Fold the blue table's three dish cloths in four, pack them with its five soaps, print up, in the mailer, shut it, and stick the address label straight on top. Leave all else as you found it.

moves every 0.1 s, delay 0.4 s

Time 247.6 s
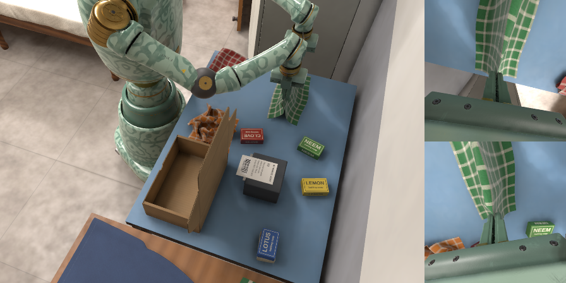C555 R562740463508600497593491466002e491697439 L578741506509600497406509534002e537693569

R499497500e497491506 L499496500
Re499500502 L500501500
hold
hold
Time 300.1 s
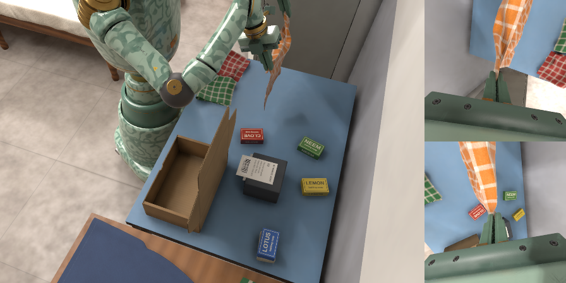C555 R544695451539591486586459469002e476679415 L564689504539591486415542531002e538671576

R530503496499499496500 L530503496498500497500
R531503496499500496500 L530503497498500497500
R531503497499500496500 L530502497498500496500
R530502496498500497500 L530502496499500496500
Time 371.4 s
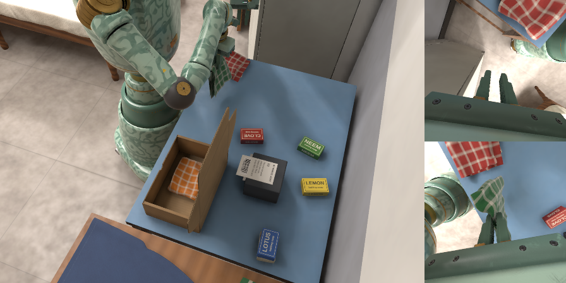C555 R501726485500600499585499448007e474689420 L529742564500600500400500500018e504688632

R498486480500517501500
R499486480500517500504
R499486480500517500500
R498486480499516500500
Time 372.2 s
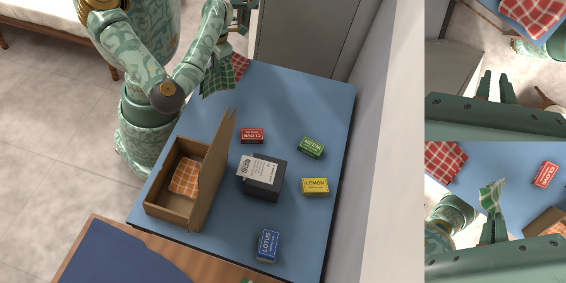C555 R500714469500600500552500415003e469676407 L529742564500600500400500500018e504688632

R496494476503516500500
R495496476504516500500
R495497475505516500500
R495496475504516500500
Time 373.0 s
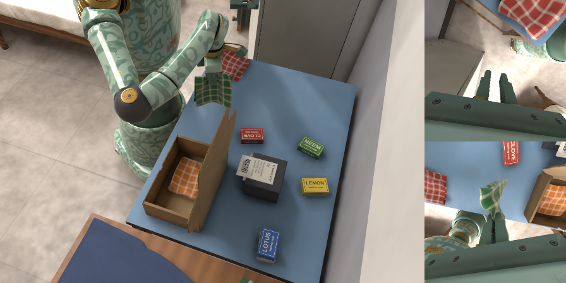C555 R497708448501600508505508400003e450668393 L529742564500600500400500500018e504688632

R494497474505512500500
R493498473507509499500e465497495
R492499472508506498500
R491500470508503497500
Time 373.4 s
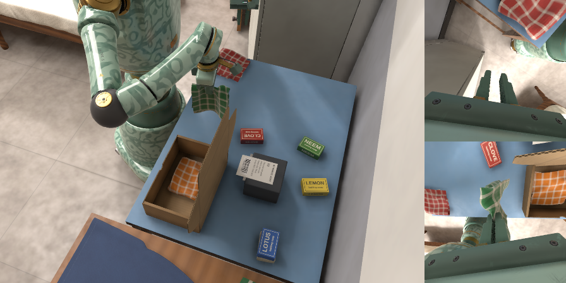C555 R495706438504599513481514403003e437667388 L529742564500600500400500500018e504688632

R491499470508502497500
R491499471509502497500
R490500471509501497500
R490500470509501497500
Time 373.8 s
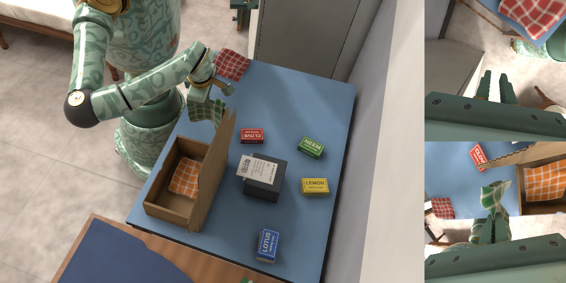C555 R492705426508597523470525408003e423664386 L529742564500600500400500500018e504688632

R491499471508502497500
R491499474507502497500
R493499481506501498500
R496500488504500499500
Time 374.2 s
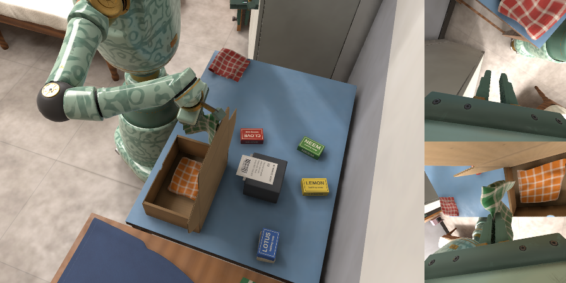C555 R488705413513592536470539413003e410658386 L529742564500600500400500500018e504688632

R498500494
hold
hold
hold
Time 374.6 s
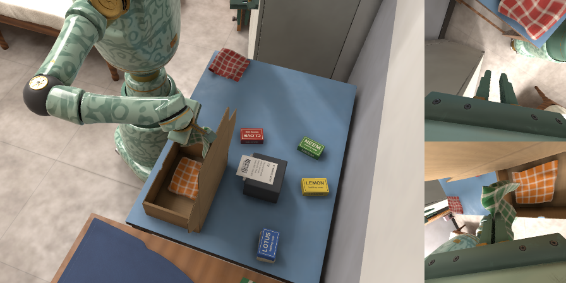C555 R485705403517587546470549418003e404654387 L529742564500600500400500500018e504688632

hold
hold
hold
hold
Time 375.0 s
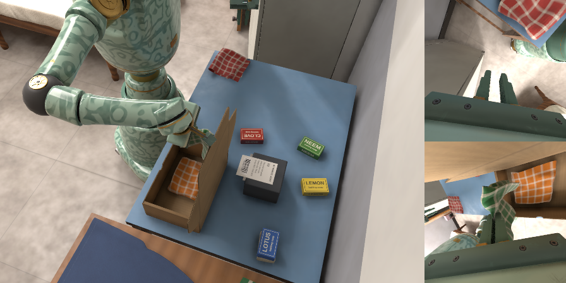C555 R485705402517587546470549418003e403654387 L529742564500600500400500500018e504688632

hold
hold
hold
hold
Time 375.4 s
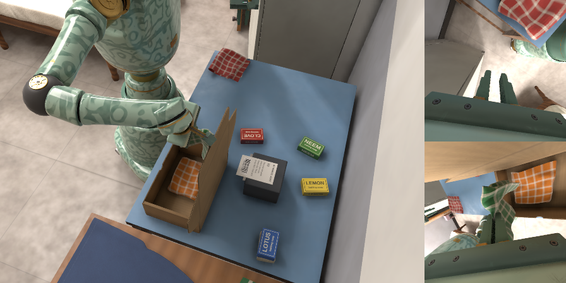C555 R485705402517587546470549418003e403654387 L529742564500600500400500500018e504688632

hold
R500502499504500499500
R499506498508500497500
R499510496511500496500
R499512496512500495500
R500515498511500496500
R500516500509500497500
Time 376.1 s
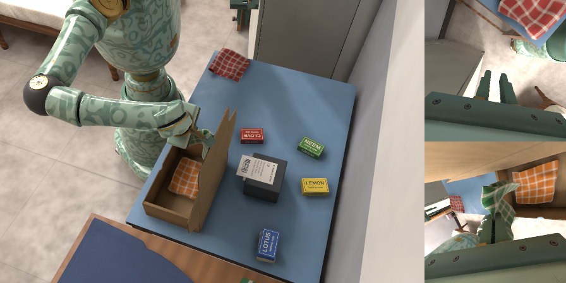C555 R485706402518585550471553420003e404654387 L529742564500600500400500500018e504688632

R500517502508500497500
R501518503507501497500
R501518504506501497500
R501516506505500498500
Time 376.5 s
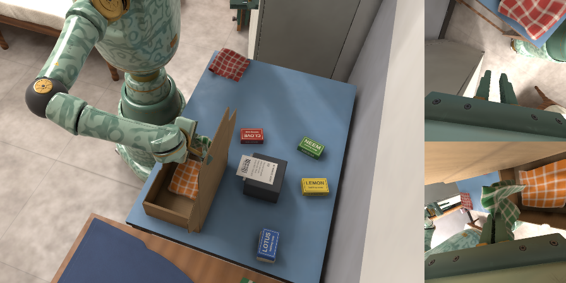C555 R485712400523574563474567430003e404656387 L529742564500600500400500500018e504688632

R503512510504500499500
R505509513
R506508516
R505508517
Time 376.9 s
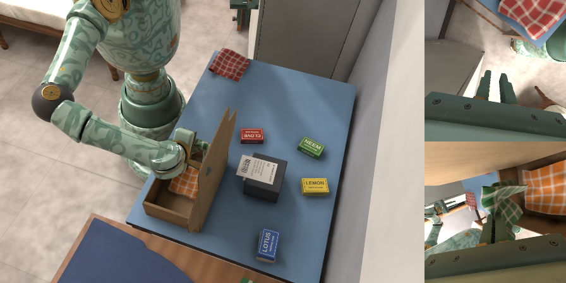C555 R485720402526566570477575438003e406660387 L529742564500600500400500500018e504688632

R504509515
R503511510
R501513502
R498514495
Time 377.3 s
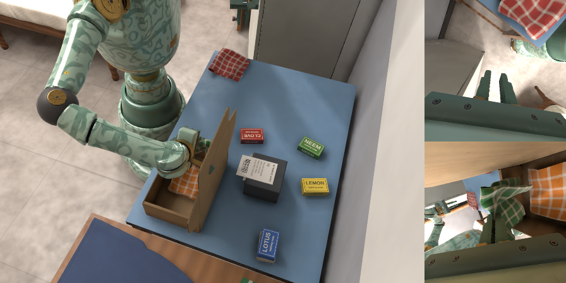C555 R487724408526564572477577440003e407663387 L529742564500600500400500500018e504688632

R495512489
R494510485
R494509484
R494509484
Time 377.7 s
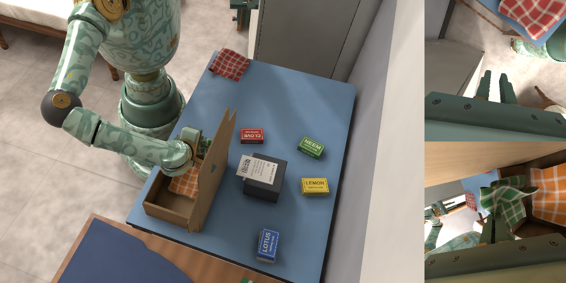C555 R488729410526564572477577440003e409666388 L529742564500600500400500500018e504688632

R494509484499500500500
R493509484
R493509484498500500500
R493510484498500501500
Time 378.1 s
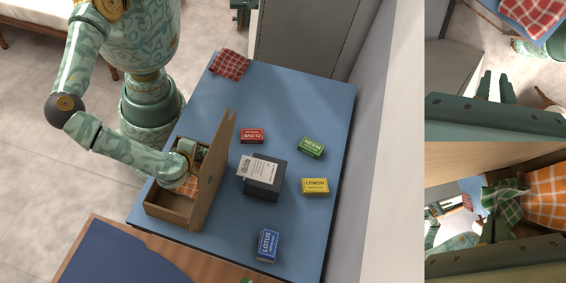C555 R486734404527564572477577440003e410668388 L529742564500600500400500500018e504688632

R493510484498499501500
R494510484498500501500
R494509483496500501500
R494508483495500502500
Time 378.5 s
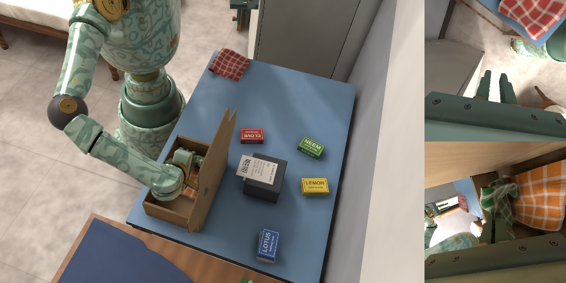C555 R483738397527565571478576439003e411670388 L529742564500600500400500500018e504688632

R495506486496500502500
R496505490497500501500
hold
hold
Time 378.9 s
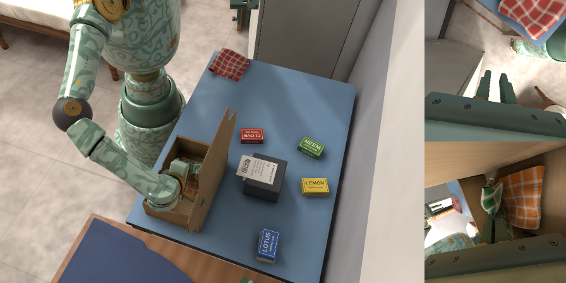C555 R480743389525570567476572435003e413673389 L529742564500600500400500500018e504688632

R499500500
hold
hold
R500499500500500500520
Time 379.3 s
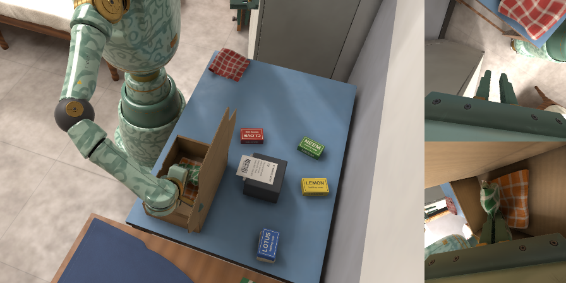C555 R479744386524572566475570433003e414673389 L529742564500600500400500500018e504688632

hold
hold
hold
hold
R499499499
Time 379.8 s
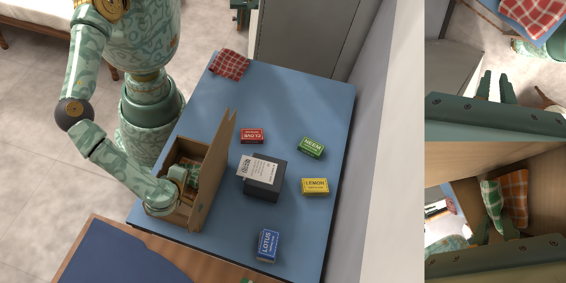C555 R479744386524572566475570433023e414673389 L529742564500600500400500500018e504688632

R499497498
R498494496
R497492493
R497490492
R497489491
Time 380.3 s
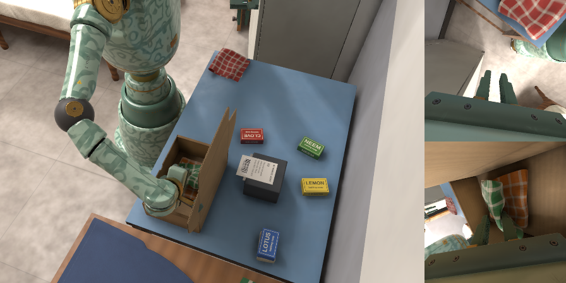C555 R479744386524571566475570433023e414673389 L529742564500600500400500500018e504688632

R496489491499500500500
R496488492497500501500
R497486494493500503500
R497484496490500504500
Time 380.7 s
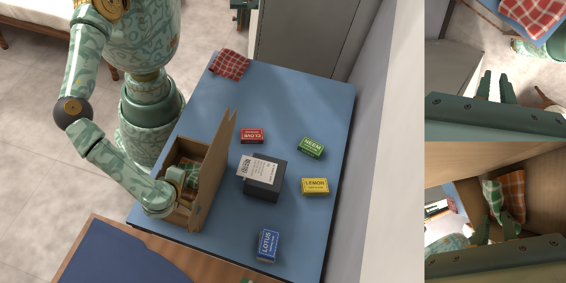C555 R478741382524572566475570433023e413672388 L529742564500600500400500500018e504688632

R497482497487500505500
R497481497486500505500
R498482499486500505500
R499484502486500505500
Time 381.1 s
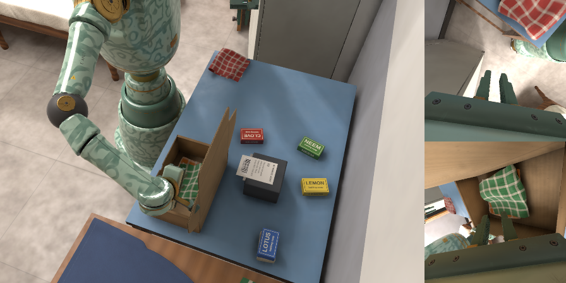C555 R477735379522577560473564428023e411668388 L529742564500600500400500500018e504688632

R501487506485500506500
R502490511485500506500
R504491514486499506500
R504491514486499506500
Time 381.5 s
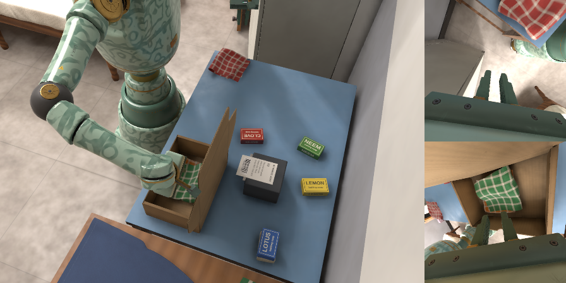C555 R476727379515591540469542415023e404658387 L529742564500600500400500500018e504688632

R504491515486500505500
R504491514487500505500
R503493511489500504500
R503495508492500503500
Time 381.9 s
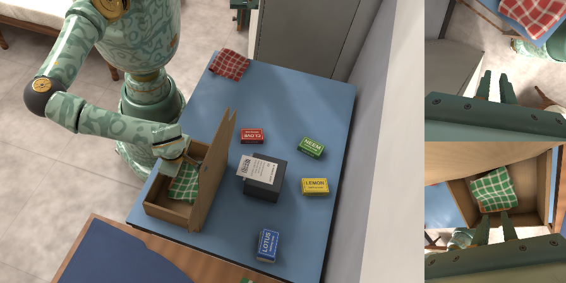C555 R477723384506598518466519408023e404655387 L529742564500600500400500500018e504688632

R501497505496500502500
R500499502
hold
hold
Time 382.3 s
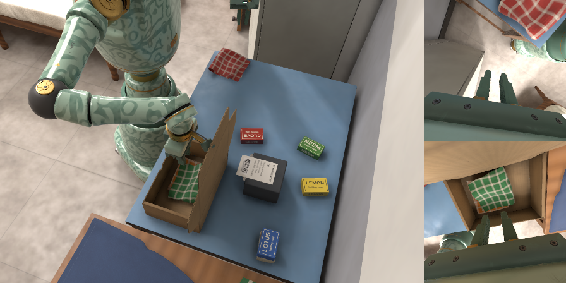C555 R478720388501600502466502406023e405657387 L529742564500600500400500500018e504688632

L499500498500497500534
L498501495500494500500
L497501492500491500500
L496502489500487500500
L495502487500484500500
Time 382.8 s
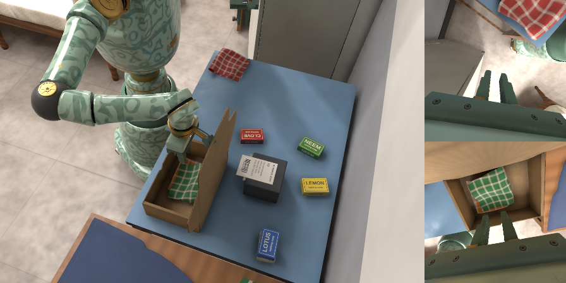C555 R478719389499600500466500406023e407658387 L529742564500600500400500500018e504688632

L495502486500483500500
L496502486500483500500
L495502487500483500500
L495502486500484500500
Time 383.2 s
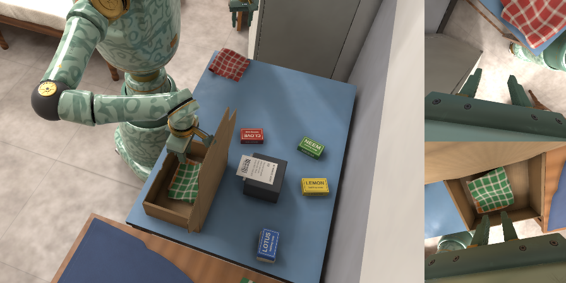C555 R479719389499600500466500406023e407658387 L527743560500600500401500483052e506691628

L495502486500484500500
L495503486500483500500
L495502486500483500500
L495502487500483500500
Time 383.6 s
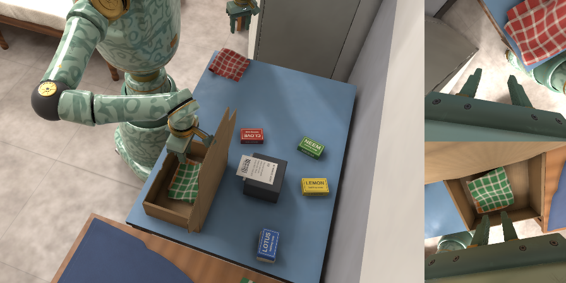C555 R479720389499600500466500406023e407658387 L526744554500600500408500461052e508693624

L495502487500483500500e502509488
L495502486500484500500
L495502486500484500500
L495502486500483500500
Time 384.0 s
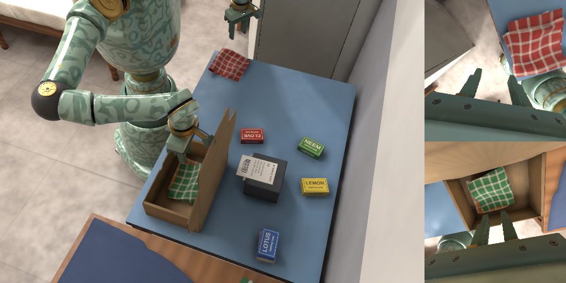C555 R479720389499600500466500406023e407658387 L524745548500600500421500439052e510696619

L495502486500483500500
L495502487500484500500
L495502488499485500500
L497502491499489500500
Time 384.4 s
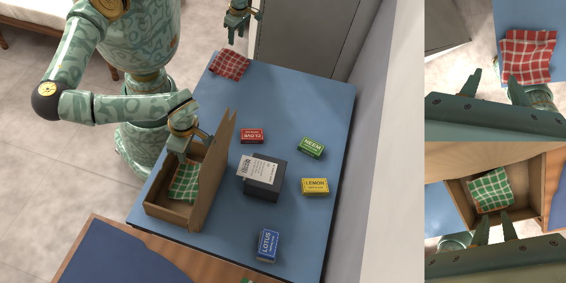C555 R478720389499600500466500406023e407658387 L522746542500600500438500421052e512700613

L498501494500493500500
hold
L500499499500499500500
hold
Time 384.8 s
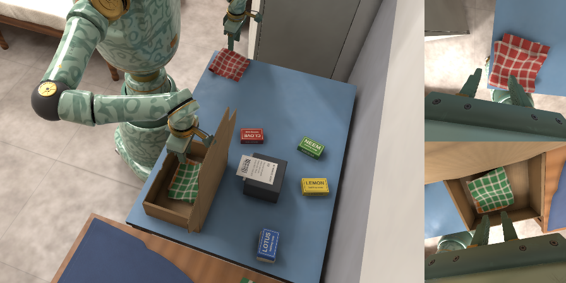C555 R479720389499600500466500406023e407658387 L519747536500600499462500408052e514702607

L499500501
L499501501500500500504
L500503500
L501506499
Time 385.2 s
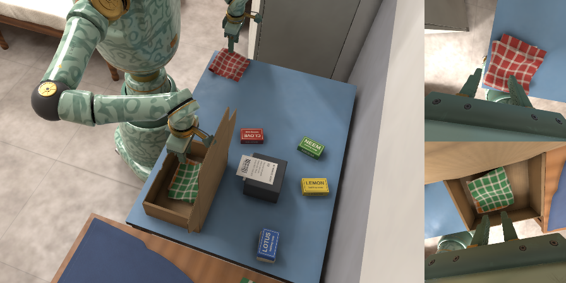C555 R479720389499600500466500406023e407658387 L519747534500600500466500406052e514702606

L502511498500501500500e492509498
L502515497
L501516498
L501515499
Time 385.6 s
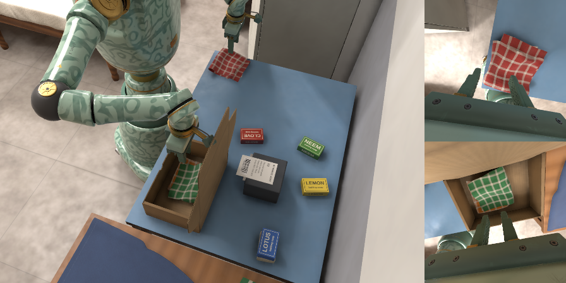C555 R478719389499600500466500406023e407658387 L519748535500600500466500406056e514702606

L501513499
L500512500
L499508500
L500505500
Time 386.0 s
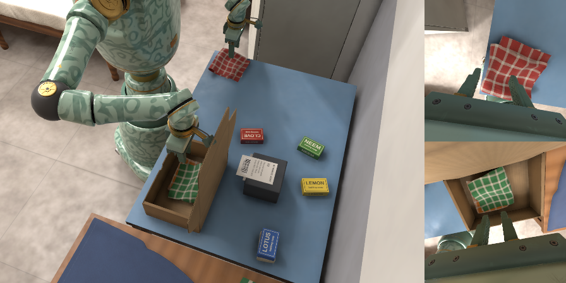C555 R478719389499600500466500406023e407658387 L520754534500600500465500406056e511706605

hold
hold
hold
L499500500
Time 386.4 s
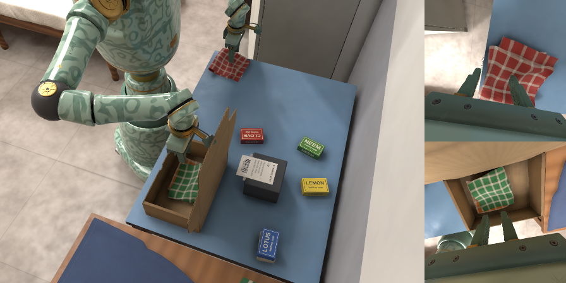C555 R478720389499600500466500406023e407658387 L520759533500600500465500406056e508708605

L499501500
L499502500
L500502500
L500502500
L500502500
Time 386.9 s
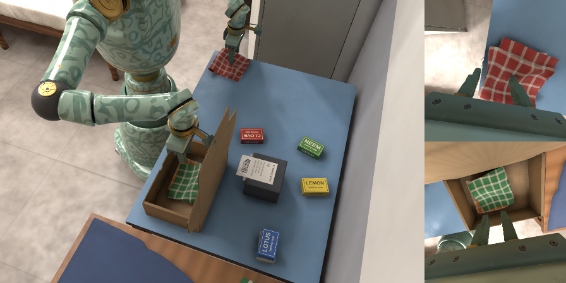C555 R478720389499600500466500406023e407658387 L520760533500600500465500406056e508708605

L500502500
L500502501
L500502501
L500502500
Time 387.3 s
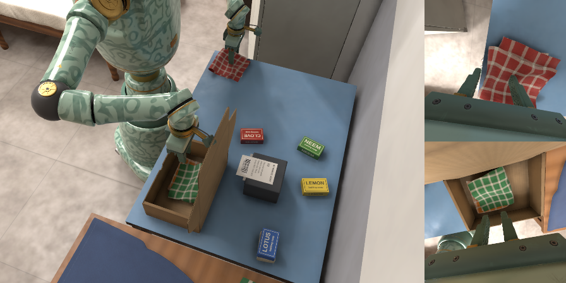C555 R479720389499600500466500406023e407658387 L520761533500600500465500406056e508709605

L500502500
L499502500
L499502500
hold
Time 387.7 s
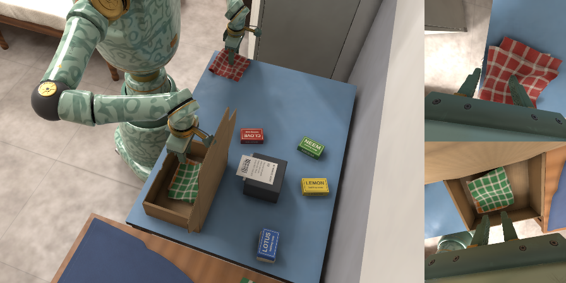C555 R478720389499600500466500406023e407658387 L520762533500600500465500406056e507709605

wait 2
L500502500500500500493
hold
L500502501501500500493
hold
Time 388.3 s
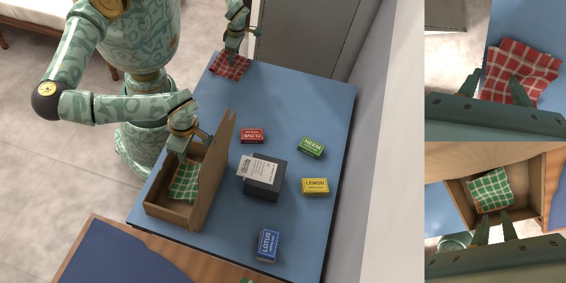C555 R478720389499600500466500406023e407658387 L520763533500600500465500406056e507709605

L500502502501500500493
hold
L500502501500499500493
hold
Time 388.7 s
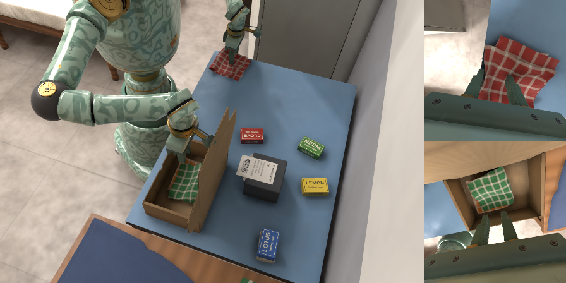C555 R478720389499600500466500406023e407658387 L520763533500600499465499406043e507709605

L500501502501500500493
hold
L500502501501500500493
hold
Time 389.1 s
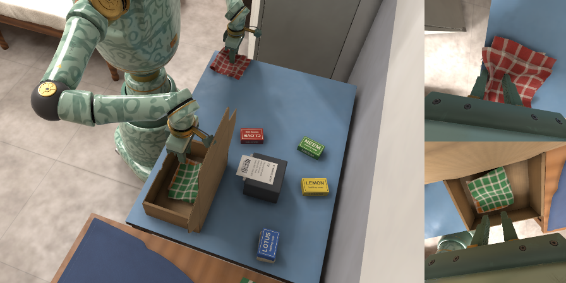C555 R478720389499600500466500406023e407658387 L520763533500600499465499406030e507709605

L500502501500500500493
hold
L499502501500500500496
hold
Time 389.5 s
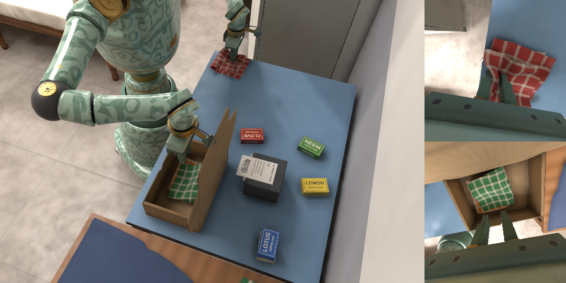C555 R478720389499600500466500406023e407658387 L520763533500600500465499406017e507709605

hold
hold
L499502500501500500497
L499502500501500500497
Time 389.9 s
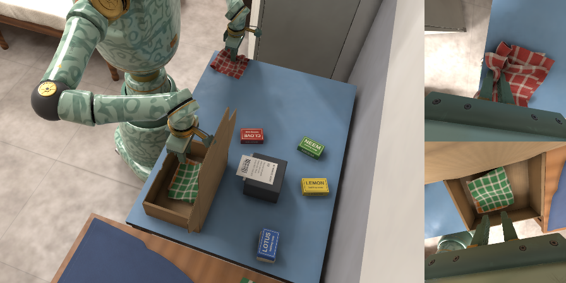C555 R478720389499600500466500406023e407658387 L520762533500600499465499406011e507709605

L499502501500500500497
L499502501500500500497
L499502501500500501497
hold
L499502501501500500497
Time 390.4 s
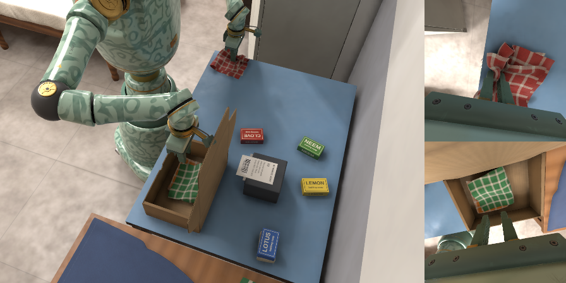C555 R478720389499600500466500406023e407658387 L520762533500600499465500406009e507709605

L499502501501500500504
hold
hold
hold
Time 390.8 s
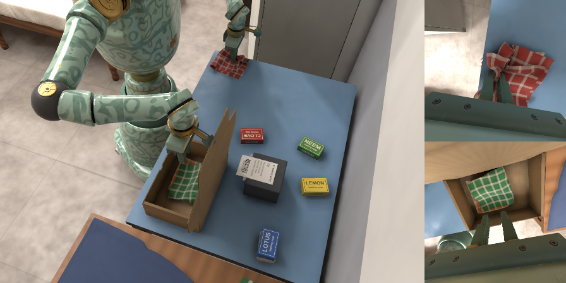C555 R478720389499600500466500406023e407658387 L520762533500600499465499406009e507709605

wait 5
L499500500
L499497499
L499493498
L499489496
L499487495500499500500
L499486494
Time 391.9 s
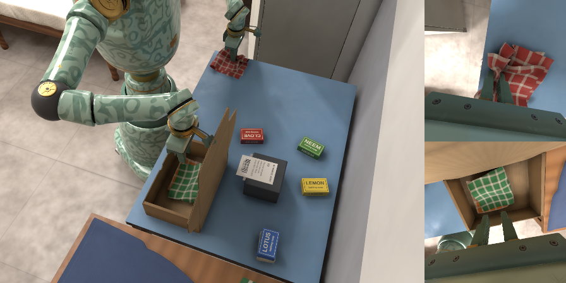C555 R478720389499600500466500406023e407658387 L520762533500600500465500406008e507709605

L498485494
L498486495
L499487495501500500500
L499488496
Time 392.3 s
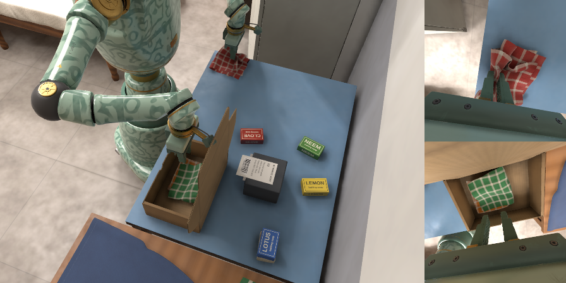C555 R478719389499600500466500406023e407658387 L520757531500600500466500406008e509708603

L499490497
L499493497500500501500
hold
hold
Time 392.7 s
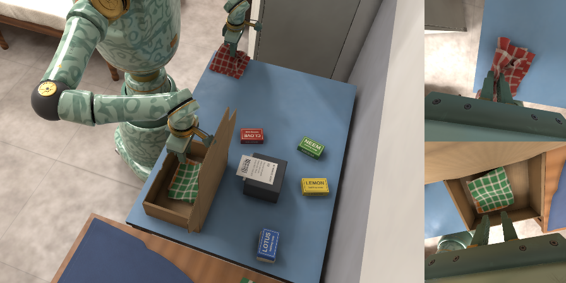C555 R478719389499600500466500406023e407658387 L519751529500600500466500406008e513706600

hold
hold
R499498500500499499500 L499496498499500500500
R499497499500498498500 L498492496497500500500
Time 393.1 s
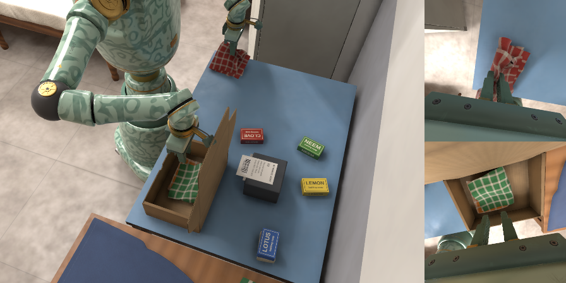C555 R478719389499600500466500406023e407658387 L519749528499600501466500406008e515704599

R498496498500496497500 L497486492495500501500
R496494498499495496500 L496481489493500503500e502499499
R496492498499494495500 L495477486491500503500e502499498
R496492498500493495500 L494476485491500503500e504497498
R496492497500494495500 L494475484491500503500e505496495
R496493497500494495500 L494475481491500503500e505497492
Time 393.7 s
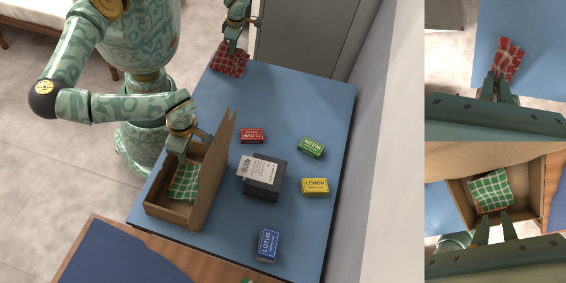C555 R478718388503600500470501405023e403655387 L518745525498600495466495406008e516703599

R496492497500493495500 L492476477491500503500e505499488
R496492497500493495500 L490475474490500504500e505500484
R495492498500493495500 L489475472490500504500e504501482
R495492498500493495500 L489475470490500504500e503502480
